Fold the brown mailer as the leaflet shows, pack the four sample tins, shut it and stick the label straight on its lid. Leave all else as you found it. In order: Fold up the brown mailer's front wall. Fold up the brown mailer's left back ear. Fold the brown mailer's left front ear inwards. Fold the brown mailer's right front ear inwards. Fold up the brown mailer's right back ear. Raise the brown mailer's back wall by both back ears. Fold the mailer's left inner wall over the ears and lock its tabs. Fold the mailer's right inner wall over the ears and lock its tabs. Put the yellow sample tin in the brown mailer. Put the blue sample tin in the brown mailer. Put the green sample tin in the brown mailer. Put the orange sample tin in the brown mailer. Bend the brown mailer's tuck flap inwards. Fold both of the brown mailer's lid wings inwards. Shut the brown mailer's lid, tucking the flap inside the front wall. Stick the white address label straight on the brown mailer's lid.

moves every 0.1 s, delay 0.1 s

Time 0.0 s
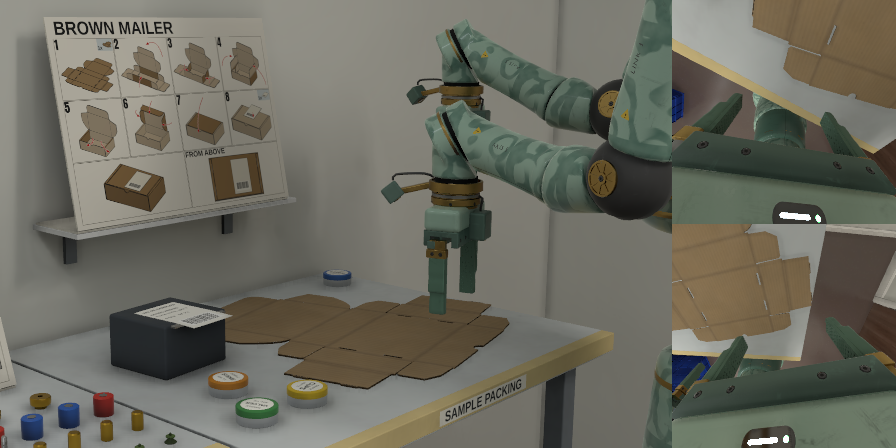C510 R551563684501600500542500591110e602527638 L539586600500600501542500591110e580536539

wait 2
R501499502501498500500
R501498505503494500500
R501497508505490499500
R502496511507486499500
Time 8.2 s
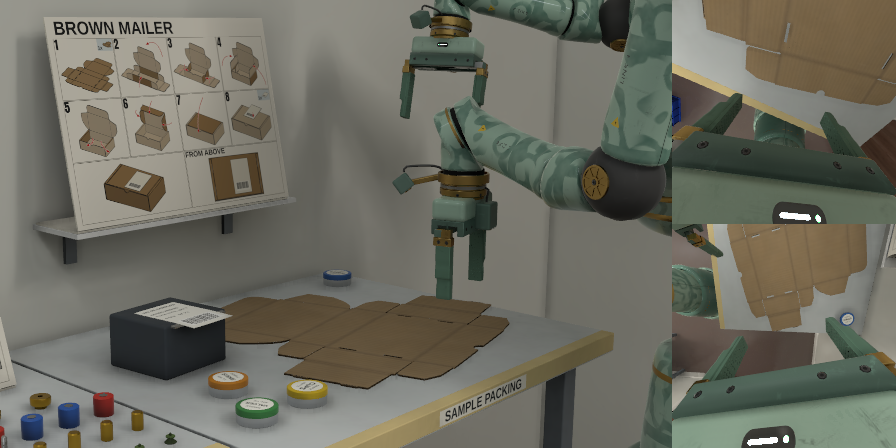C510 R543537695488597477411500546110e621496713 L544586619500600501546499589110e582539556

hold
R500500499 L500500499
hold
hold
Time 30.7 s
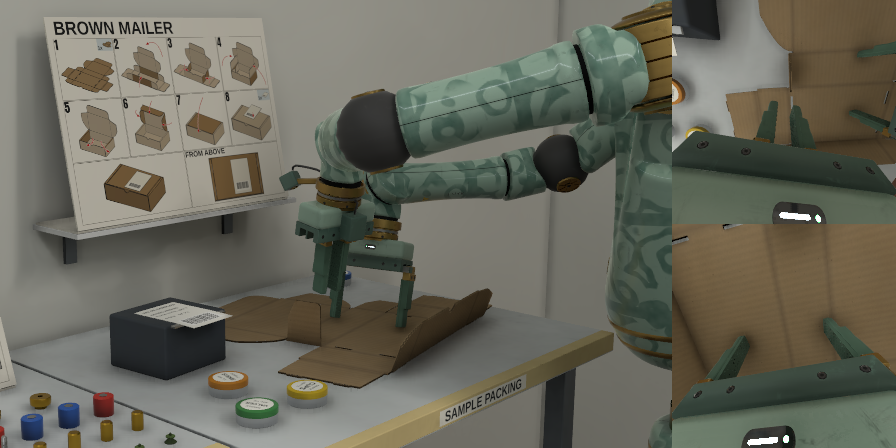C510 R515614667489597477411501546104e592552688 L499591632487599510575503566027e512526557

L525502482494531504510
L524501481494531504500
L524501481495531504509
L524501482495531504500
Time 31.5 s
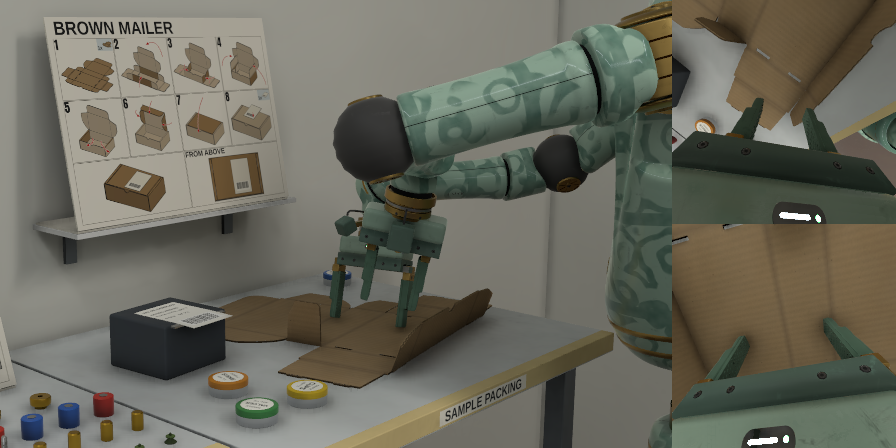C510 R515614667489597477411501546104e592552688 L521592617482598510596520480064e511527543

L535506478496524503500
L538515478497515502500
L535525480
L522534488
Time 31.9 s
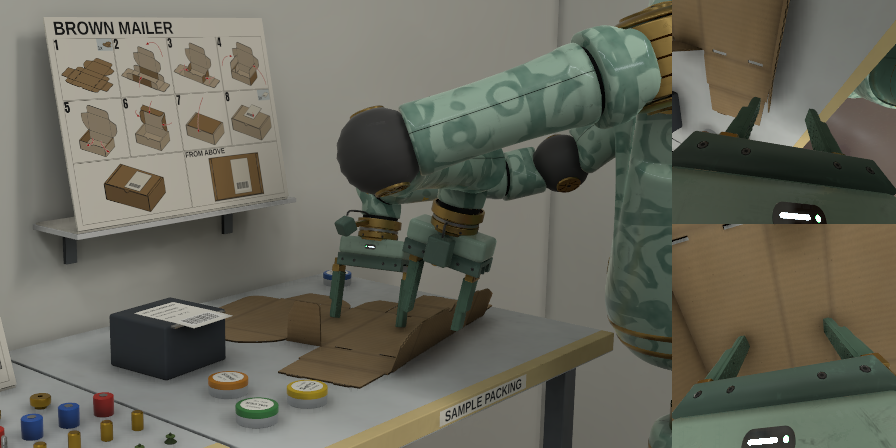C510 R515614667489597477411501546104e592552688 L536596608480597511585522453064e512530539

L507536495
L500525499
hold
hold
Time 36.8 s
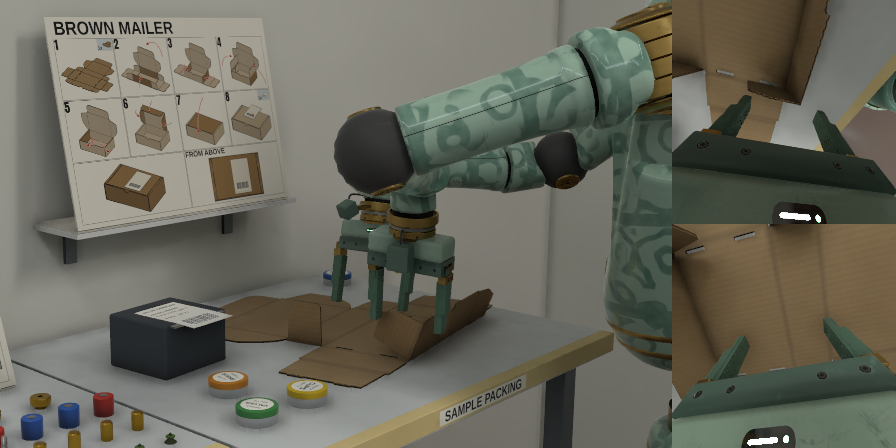C510 R516605666488597478412500547101e593550692 L526597618496600509587508452087e512529544

R541481505508501502500 L478488541504501495500
R553496505510502502490 L477496549505501492505
R558501505511502501500 L477497550506501492500
R559502505512501501490 L476499550506500493505
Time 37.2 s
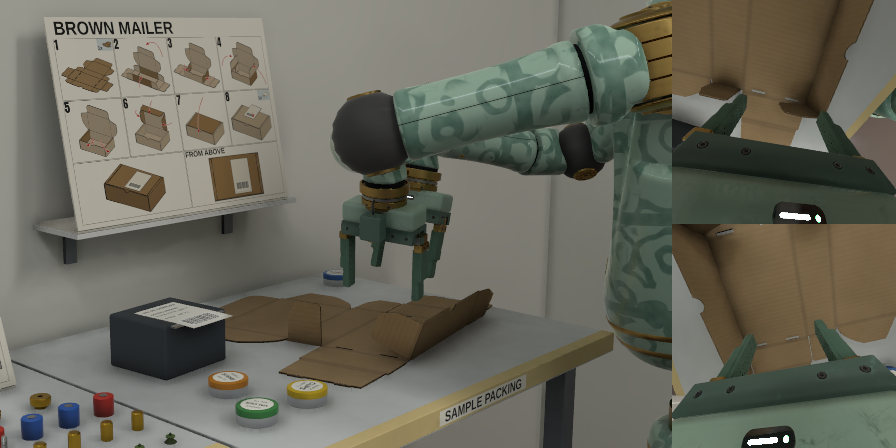C510 R531594668484598489413491548081e605549704 L517590633502599514587505452098e512526554

R559502505512501501500 L475502549506500493500
R558503502510502501493 L481515539505500494500
R558504497509502501500 L491536521504500497500
R553510490506501501500e531507504 L497548507
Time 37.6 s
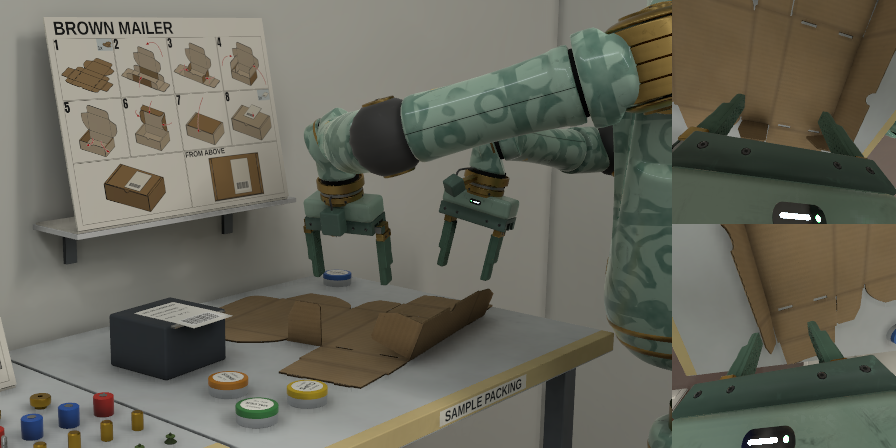C510 R555594670480598506414480548064e622549713 L507592653513597521587499451103e517530571

R545520483503500500500 L499546501
R532531485 L500533500
R515537493 L500516500
R504531498
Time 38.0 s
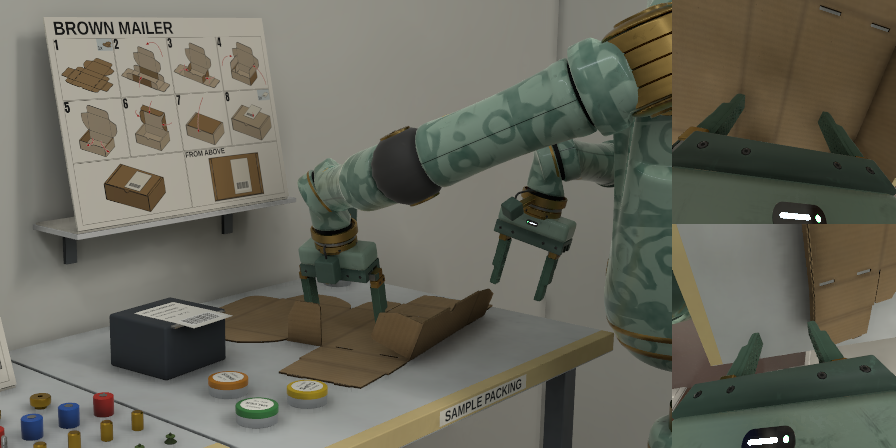C510 R574602665479597511415476547064e634553713 L506610655514596523587499451103e524539576

R501515499
R500503500
hold
hold
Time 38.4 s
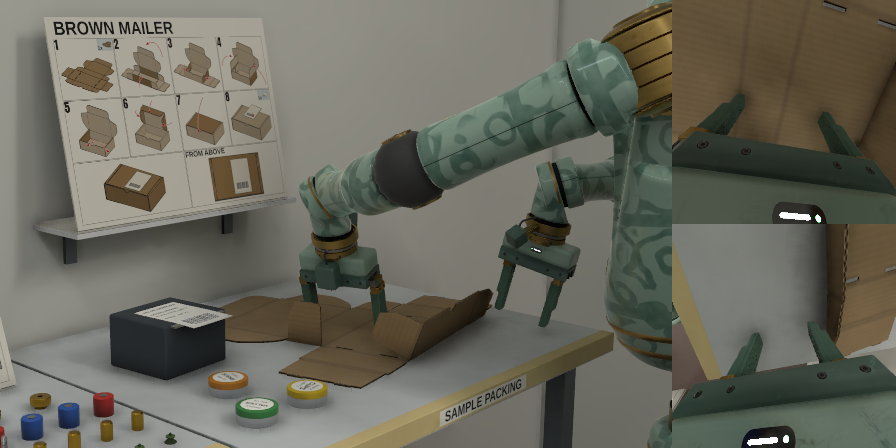C510 R575610665480597511415477547064e636556711 L506611655513596523587500451103e524539576

hold
L501500499
hold
L501500499
hold
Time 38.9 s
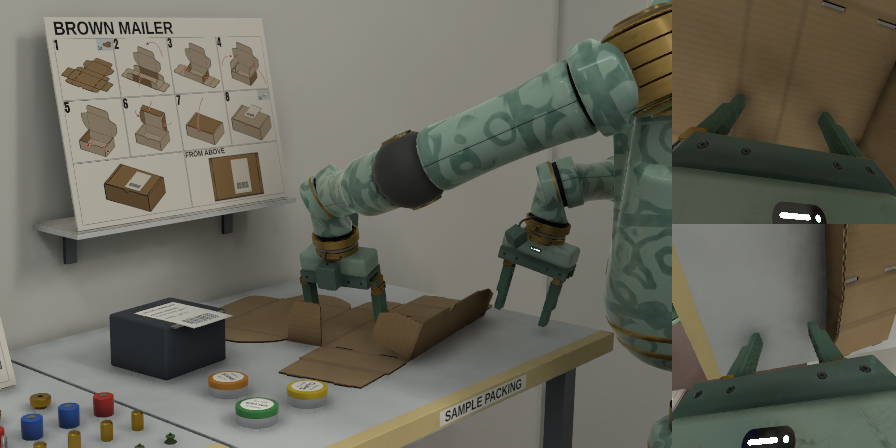C510 R575610665480597511415477547064e636556711 L506611654513596523587500451103e524540576

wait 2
L501501500
L501504500
L500506500
L500506500
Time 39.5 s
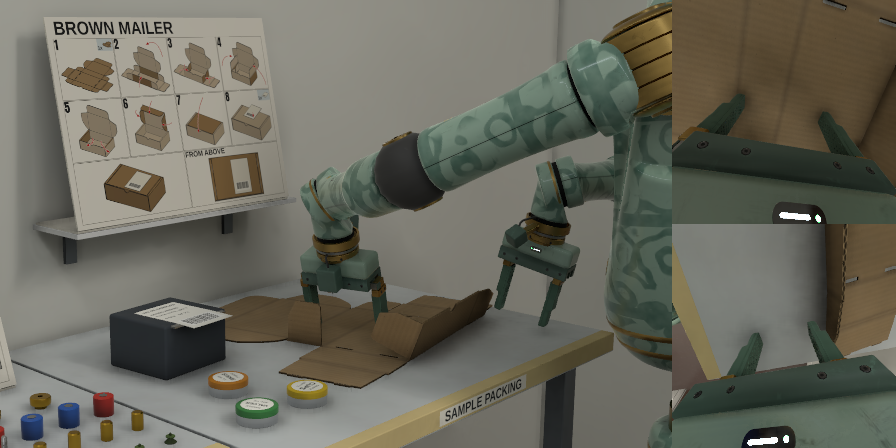C510 R575610665480597511415477547064e636556711 L506612654513596523587500451103e524540576

L501508499
L501509499
hold
hold
R493499507
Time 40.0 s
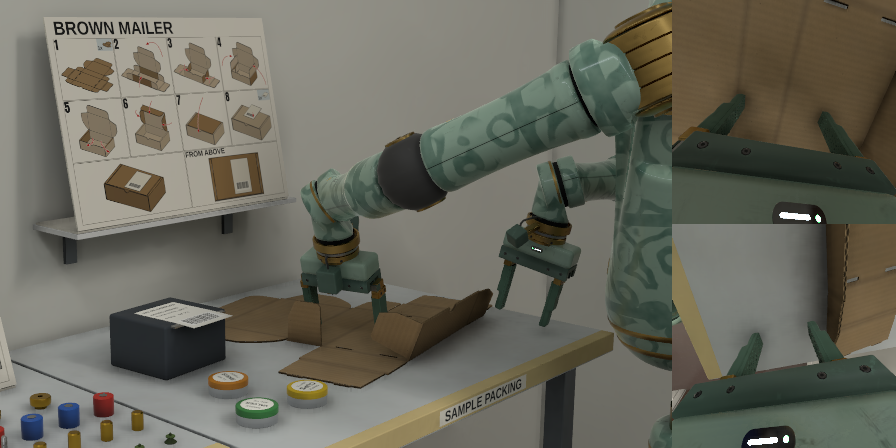C510 R575610665479597511415477547064e636556711 L506612655512596523587501451103e525540577

R486498513500501499504
R485499514
R488500511499500500506
R489500510
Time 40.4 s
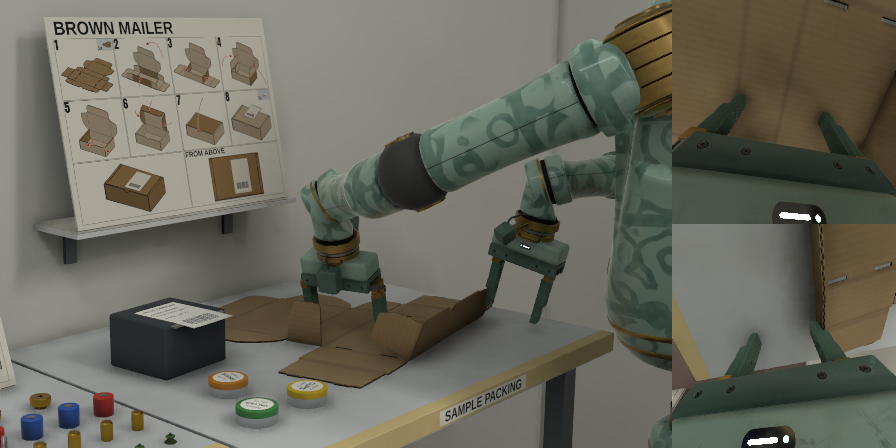C510 R571610669481597512415477548068e634554712 L506612655512596523587501451103e525540577

R489500508500500500506
R487500505499500498500
R485500503498500496505
R481499500496500494500 L501509499
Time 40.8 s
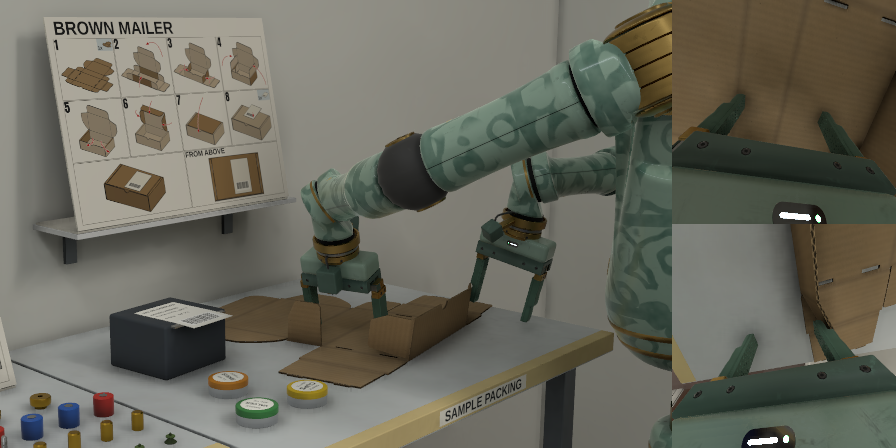C510 R566610671481598510415479548079e632554712 L506612655512596523587501451103e525540577

R478497496494500493500
R476496490491500493500
R477496485490500494500
R481496481490499497500
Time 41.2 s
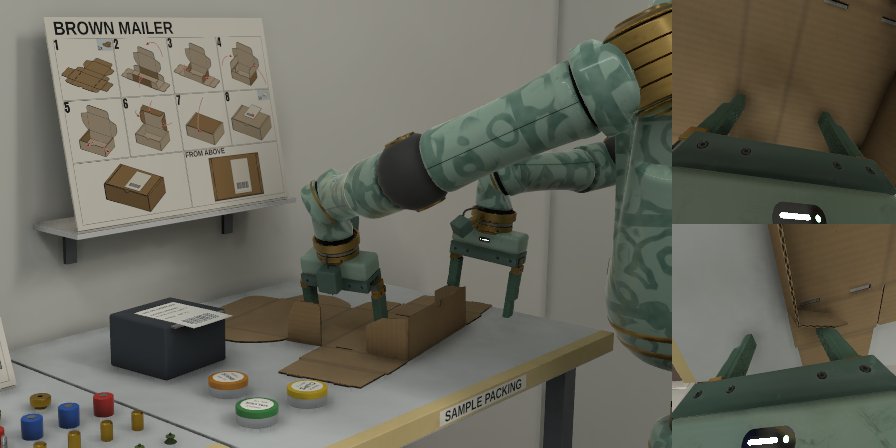C510 R558609669491600501413492549084e622553710 L506612655512596523587501451103e525540577

R485497479491499500480
R486499481492500502500
R486500484494500502467
R489500487
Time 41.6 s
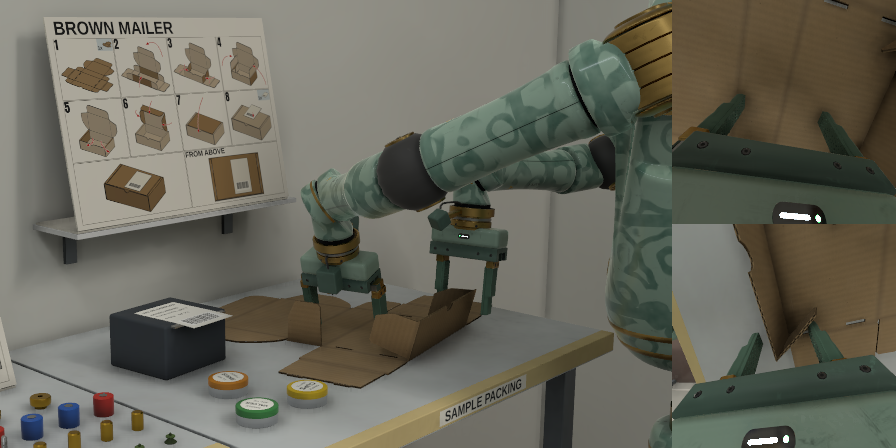C510 R551608661493599488413500549064e616554706 L506612655512596523587501451103e525540577

R492500490499500501483
R496500493
R498500496499500500493
hold
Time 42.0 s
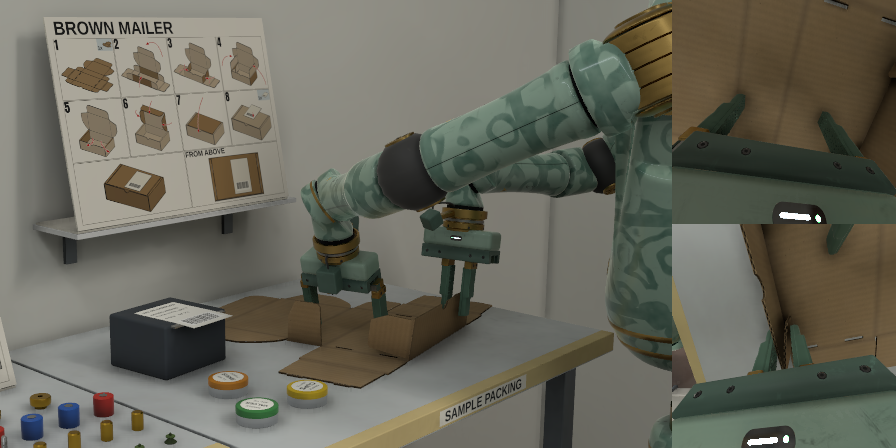C510 R548608656492599485413500549019e613555704 L506612655512596523587501451103e525540577

R499501499500500500495 L501508499
L501503498
R502500497 L501498497
R506500493 L505497493
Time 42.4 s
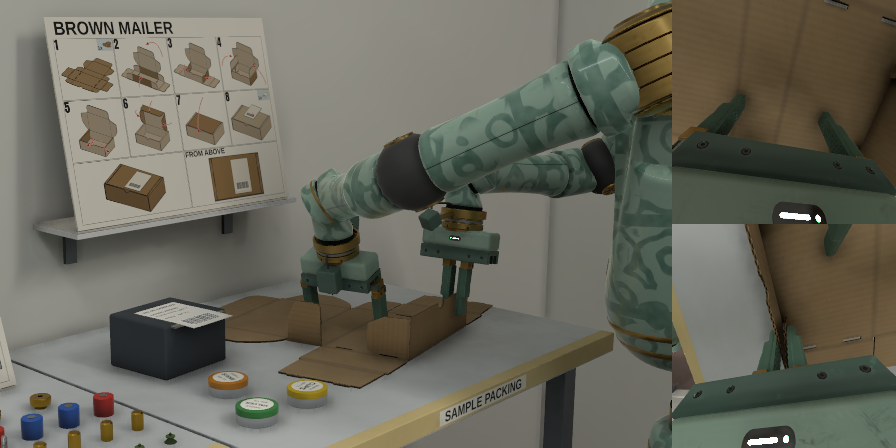C510 R547608656491599486413499549010e612555703 L506612654512596523587500451103e524540576

R511500490 L509497489
R512500488 L511499487
R512500488 L512500487
R511501488 L512502488
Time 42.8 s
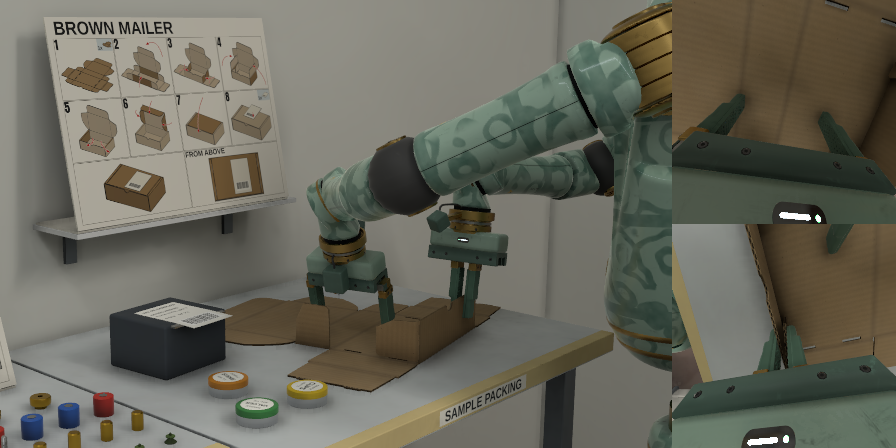C510 R550608653491599486413500549010e613556703 L509612651513597523587500451103e522541570

R511501489 L511504489
R508501492 L507507493
L503509498
hold
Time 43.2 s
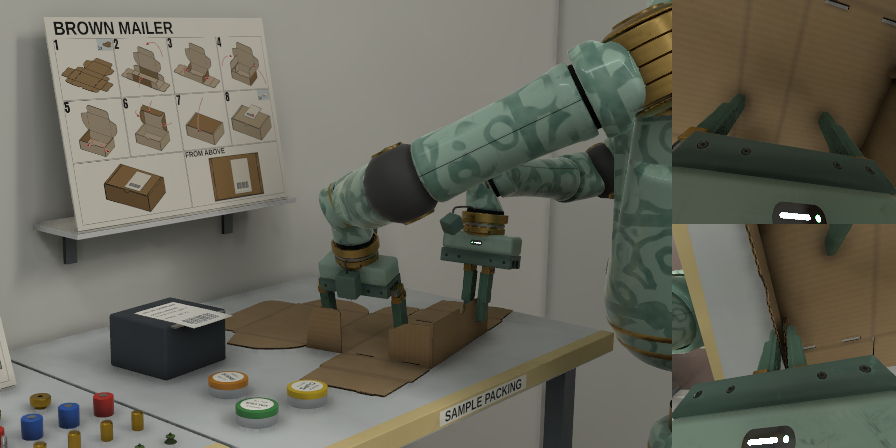C510 R554608649491599486413499549010e615557703 L513612647512596524587501451103e521542565

R501501499499500499526
R502501502
R503500506499499499540
R505500509500499499528
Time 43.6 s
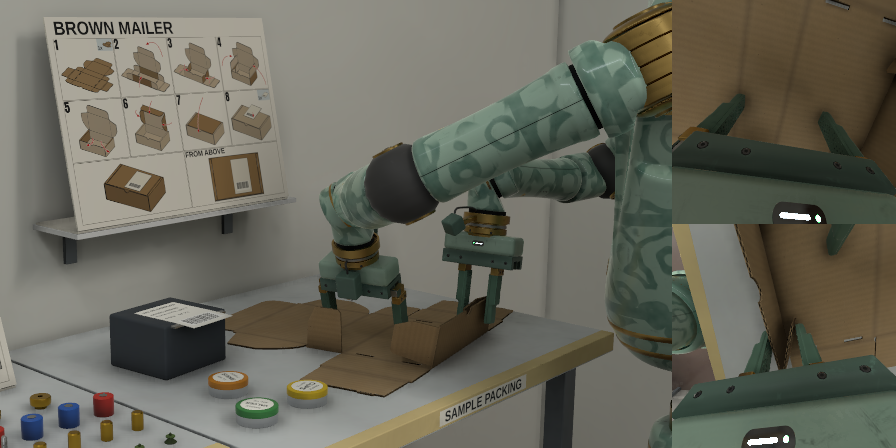C510 R555608649491599486413499549036e615557703 L513612647513596523587501451103e521542565

R507500511502500498525
R510500517504500497500
R513497521506500497500e509494509
R517483523509501500500
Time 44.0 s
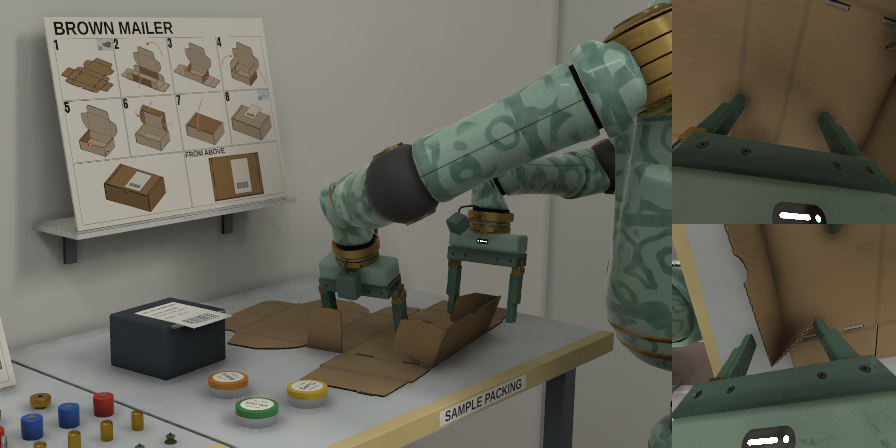C510 R558608654493599488413500549084e617555706 L513612647512596523587501451103e521542565

R518468522512503504490
R510465522509510503500
R499472521504520501487
R490484521501527499500
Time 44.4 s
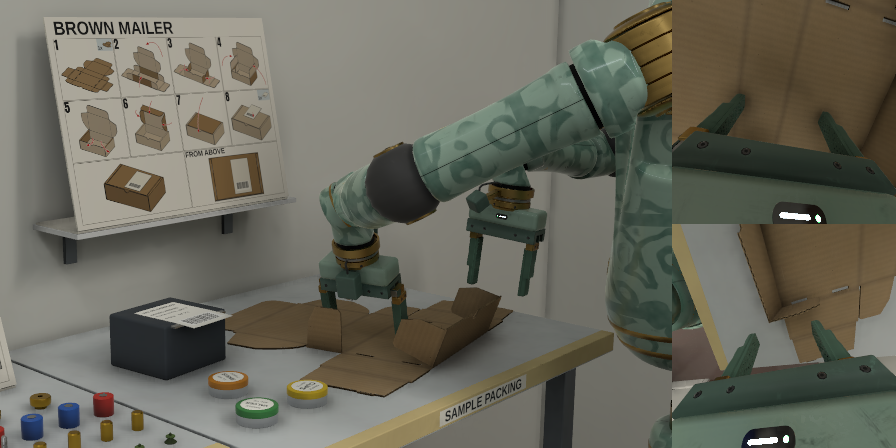C510 R564597663490599502416491554074e621548713 L513612647512596523587501451103e521542565

R486495521499530499488
R485499520498530499500
R485499520498530499487
R484499520498531499500
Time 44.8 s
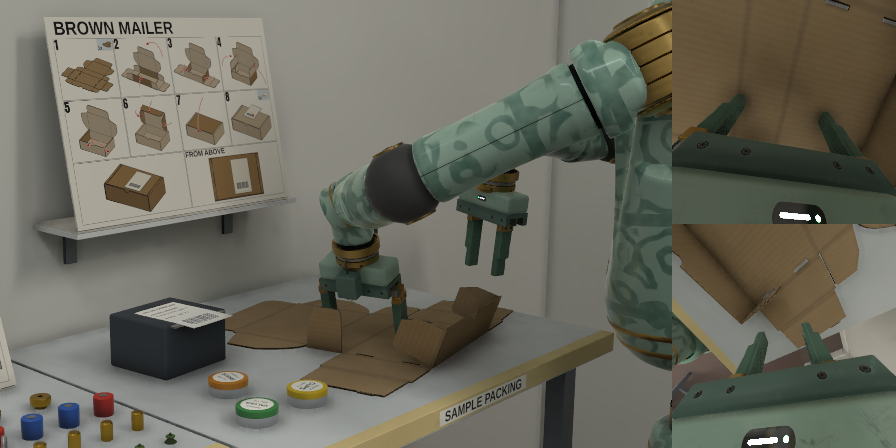C510 R560593672493600505446492584049e619543715 L513612647512596523587501451103e521542565

R485500519498531499488e495497500
R485500519498530499500e495498499
R485500520498530499487
R484500520498530499500
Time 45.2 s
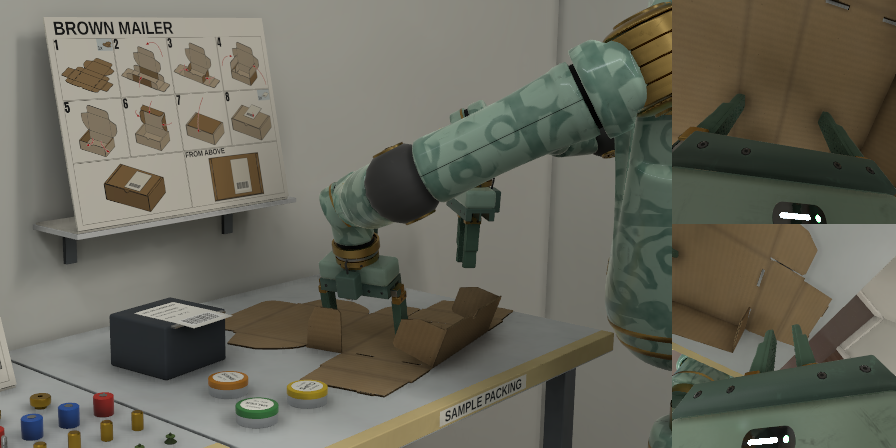C510 R553593680497600505488495599024e616541715 L513612647512596523587501451103e521542565

R484501519498530500489
R480507521498528500500
R476515523498525500500
R473529520499515500500
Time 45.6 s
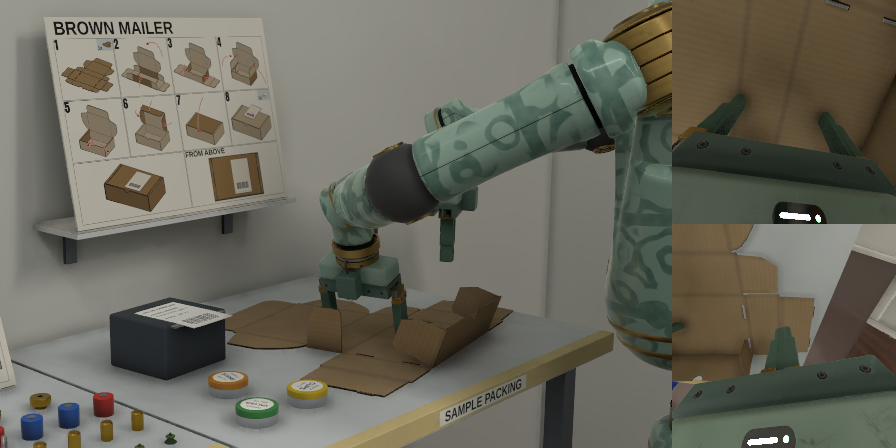C510 R546594688500600502532498595000e612539715 L513612647512596523587501451103e521542565

R474540516500505500500
R483541510
R494534504
R499520501
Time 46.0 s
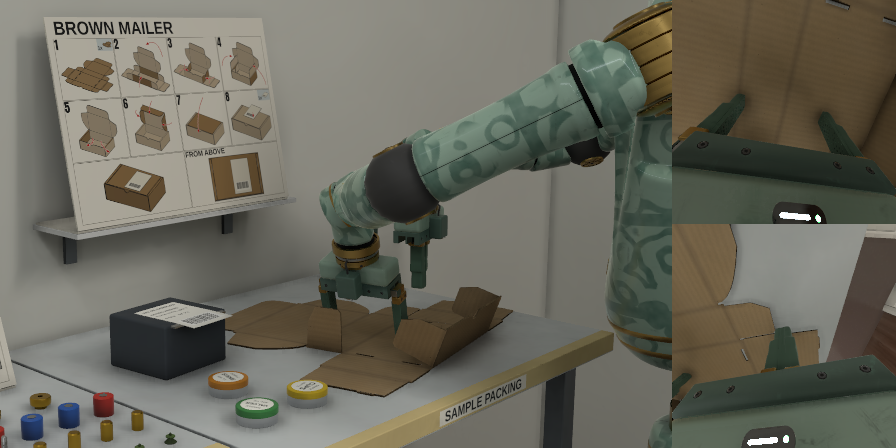C510 R536609695502600501545498589000e606545708 L513612647512596523587501451103e521542565

R500508500
hold
hold
hold
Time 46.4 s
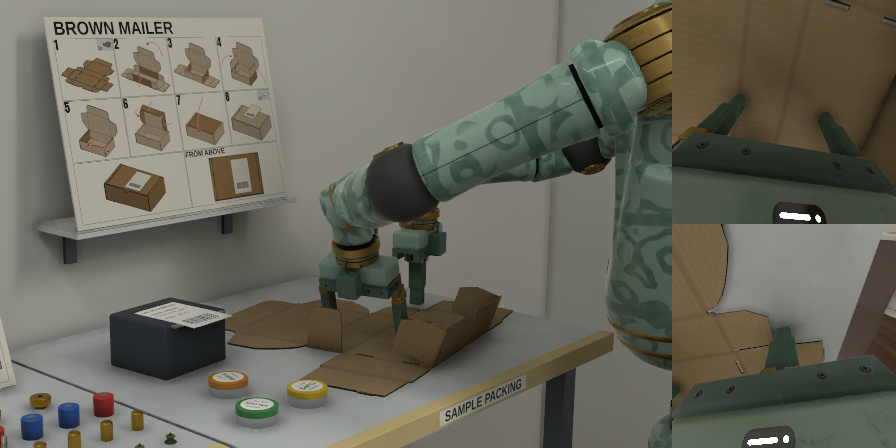C510 R536614695501600501544498590000e606547706 L513612647512596523587501451103e521542565

hold
R499500500
hold
R499501500
R499501500
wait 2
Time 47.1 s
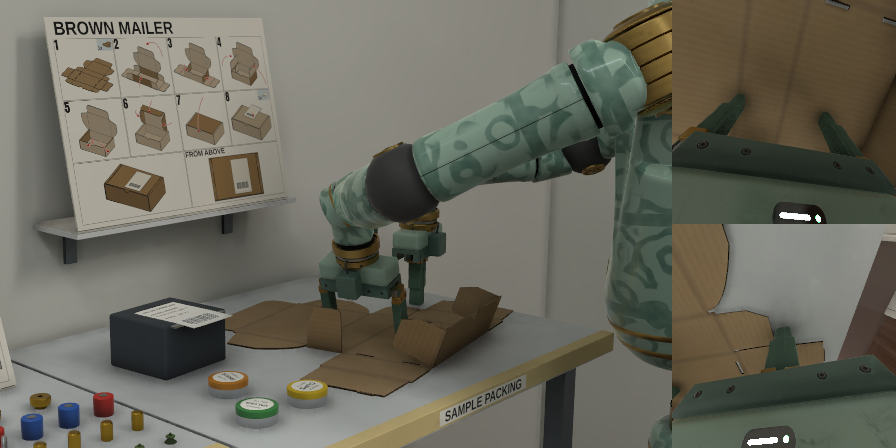C510 R536614695501600501544498590000e606547706 L513612647512596523587501451103e521542565

L501509499
L501510499
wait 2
R499502501
R499504500 L501511499
R499505500
R499506500
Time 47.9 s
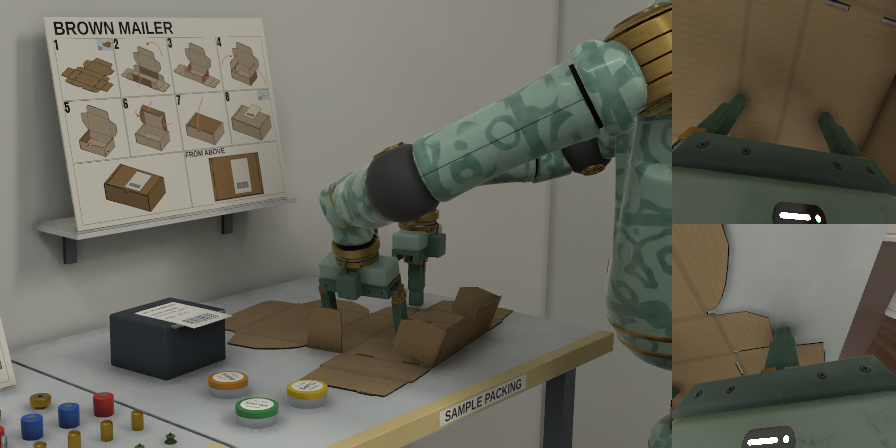C510 R536615695501600501544498590000e606548706 L513612647513596523587501451103e521542565

R498506501
R499501501
hold
hold
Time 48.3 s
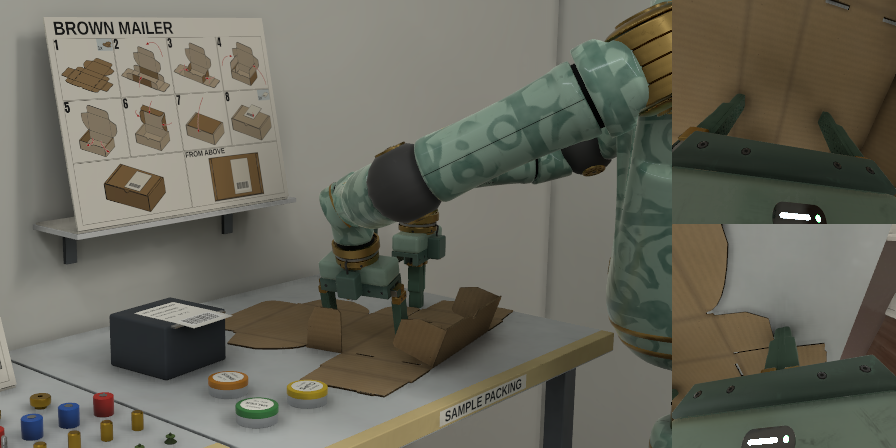C510 R536615695501600501544498590000e605548705 L513612647513596523587501451103e521542565

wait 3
R499501500
R497500498
R496500497500500501500
R497501497
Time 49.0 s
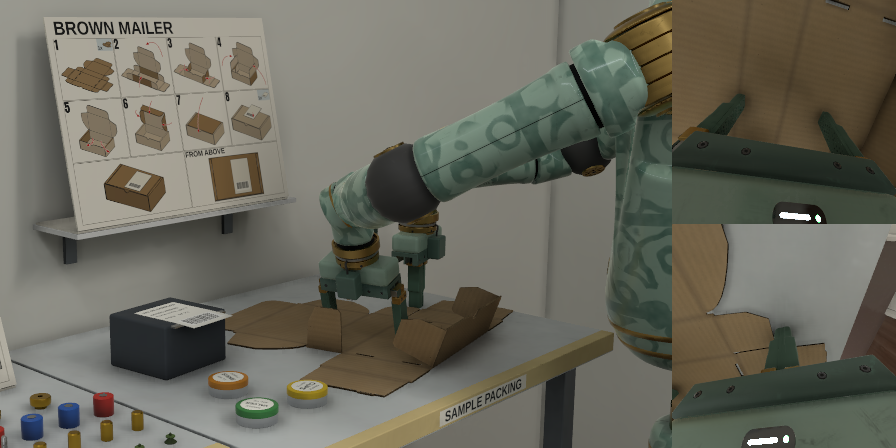C510 R536615695501600501544498590000e605548705 L513612647512596523587501451103e521542565

R498501498
R498500498
R498500497501500502500
R499500497504500508500
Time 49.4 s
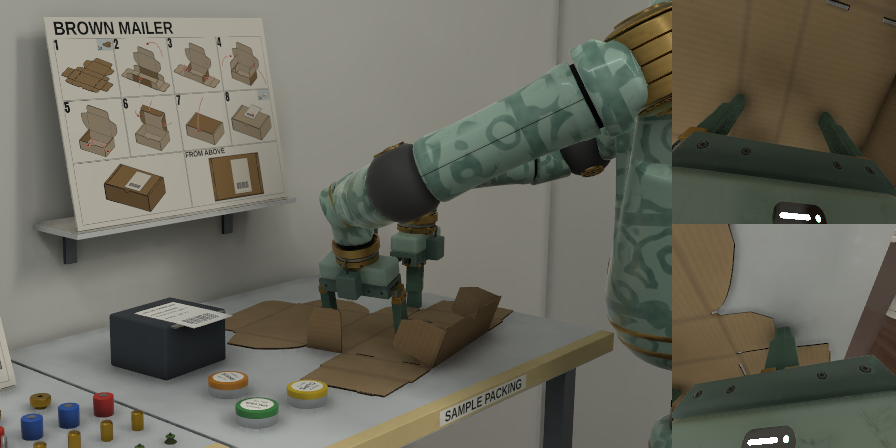C510 R535615694500600502544498590000e605548705 L513612647512596523587501451103e521542565

R499499497506500513500
R500499497507500515500
R500499496505501512500
R500499496502503506500
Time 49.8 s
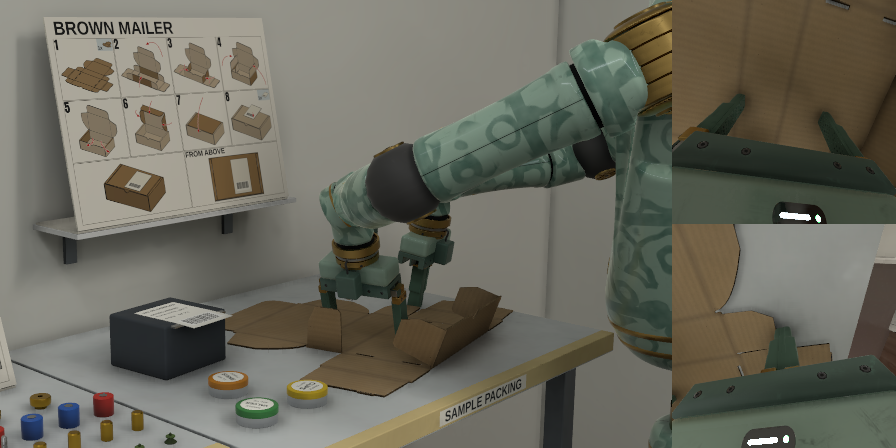C510 R535615694484598511545497589000e612550708 L513612647512596523587500451103e521542565

R499500497499505502500
R499501497498506500500
R499499498498505499500
R498497497498503498500
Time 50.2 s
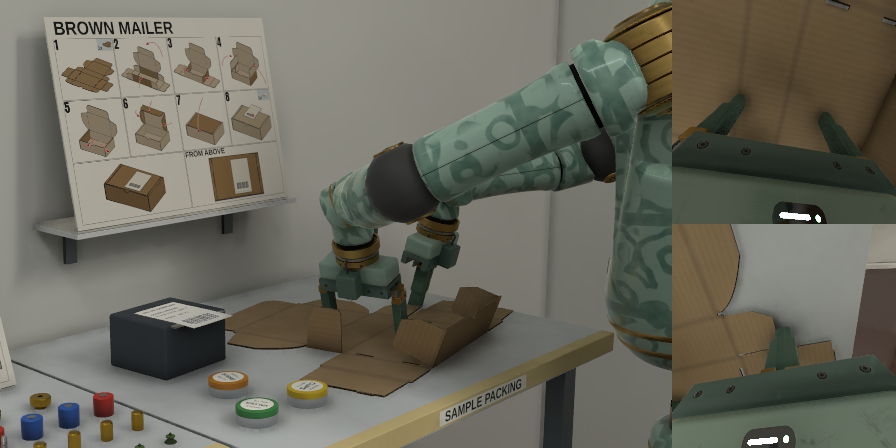C510 R535615694480597515552498586000e614551708 L513612647512596523587501451103e521542565

R498495497498501497500
R497493497497500497500
R497494497
hold
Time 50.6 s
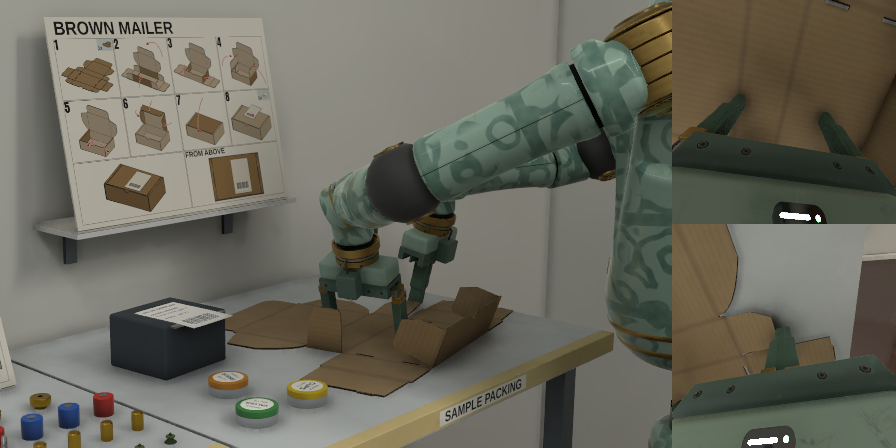C510 R535613693484598513554498584000e612550708 L513612647512596523587501451103e521542565

R497499498499500500500
hold
hold
hold
